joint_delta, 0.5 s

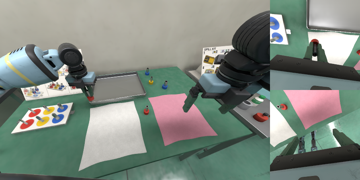R joints 111 48 -57 126 -73 116 -99, 374 -216 231, 0 0 -100, 0 -100 0, 110. L joints 116 49 -83 100 92 -98 58, 512 263 137, 0 1 -100, 11 -99 -1, 14. Torso joints 424. Base. Head 3 43. Camera 188 4 478, 73 4 -68, 5 -100 0

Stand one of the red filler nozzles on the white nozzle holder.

R501500501500501501501500 L502653498499498501380487 B500500500
